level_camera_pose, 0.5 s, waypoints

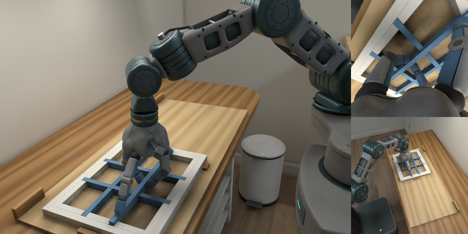R -84 447 590, -4 100 0, -92 -4 39, 5, tips 0 -10 156, 119 0 142, 0 14 156, -122 0 139. Camera 481, -1 43 90, 100 3 0
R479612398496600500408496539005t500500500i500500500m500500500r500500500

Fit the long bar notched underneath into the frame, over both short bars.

R480614398495600498408496539000t500525483i494500505m500458463r508500506
